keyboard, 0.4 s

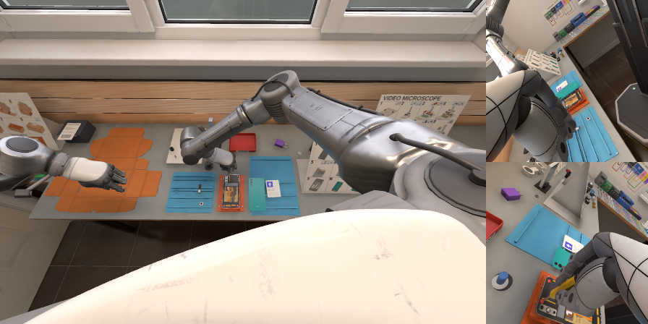R -70 715 382, 1 100 -2, 99 -1 -14, 4, tips 17 38 134, 26 58 135, 8 59 135, -11 38 70. L -405 557 217, 17 98 0, -98 17 0, 0, tips 23 -48 87, 19 -52 135, 6 -47 80, -11 -44 71. Base. Head -18 60. Camera 829, 0 87 50, 100 0 0

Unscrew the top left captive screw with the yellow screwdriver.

R> r6 e2 x4
